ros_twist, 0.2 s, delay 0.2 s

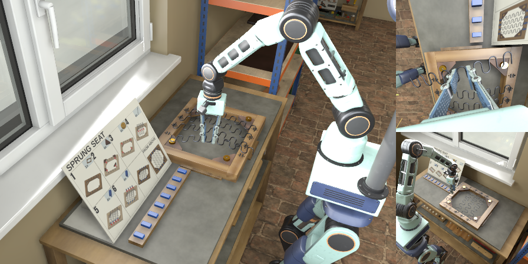R 488 7 149, -1 1 -100, 98 20 -1, 25. Base. Camera 115 1137 1070, 28 -75 -60, -92 -38 5

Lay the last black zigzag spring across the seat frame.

twist: {linear: {x: 0.102, y: -0.062, z: -0.095}, angular: {x: -0.01, y: 0.01, z: -0.22}}
gripper: {position: 0.018}
cmd_vel: {linear: {x: 0.000, y: 0.000}, angular: {z: 0.00}}
